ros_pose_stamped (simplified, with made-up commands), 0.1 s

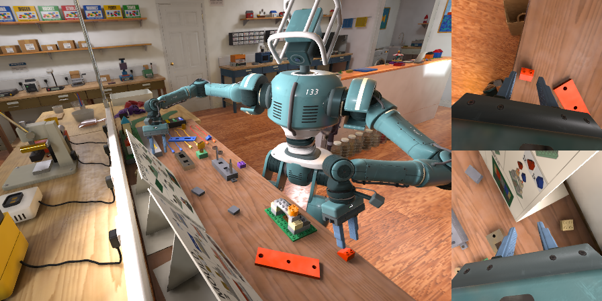R 385 -528 119, 27 28 -92, 72 -70 0, 43. L 430 281 59, 12 29 -95, 90 -44 -2, 43. Base. Camera 983 290 583, -72 -53 -45, -57 82 -6
right_pose: {position: {x: 0.3852, y: -0.5280, z: 0.1193}, orientation: {x: -0.902, y: -0.381, z: -0.186, w: 0.079}}
right_gripper: {position: 0.0435}
left_pose: {position: {x: 0.4303, y: 0.2812, z: 0.0591}, orientation: {x: -0.840, y: -0.520, z: -0.130, w: 0.090}}
left_gripper: {position: 0.0434}
base: {forward: 0.0000, left: 0.0000, turn_left: 0.000}

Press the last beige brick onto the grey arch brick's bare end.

right_pose: {position: {x: 0.4131, y: -0.5771, z: 0.0976}, orientation: {x: -0.914, y: -0.354, z: -0.188, w: 0.068}}
left_pose: {position: {x: 0.4304, y: 0.2813, z: 0.0591}, orientation: {x: -0.840, y: -0.520, z: -0.130, w: 0.090}}
base: {forward: 0.0000, left: -0.0001, turn_left: 0.000}
